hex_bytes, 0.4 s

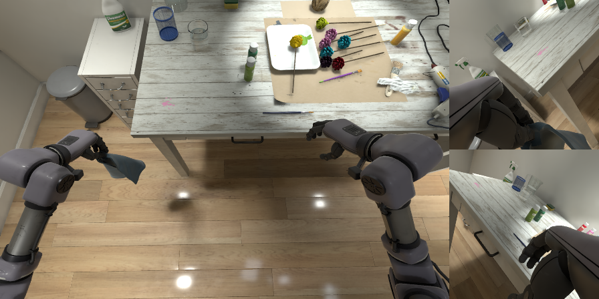R 271 548 223, -11 99 4, -41 -8 91, 48, tips 15 15 124, 23 78 125, 5 78 125, -14 78 122, -35 79 109. L -395 618 232, 1 100 6, -21 6 -98, 0, tips 15 -38 125, 21 -52 126, 5 -50 127, -11 -47 122, -28 -48 110. Base. Camera 1419, 0 93 36, 100 0 0

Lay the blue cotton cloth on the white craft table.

8008008008008008008038008008008008008008008008008008008008008008008C06B182A7E6806801FFF800800800800800800800800800800800800800800800800800800
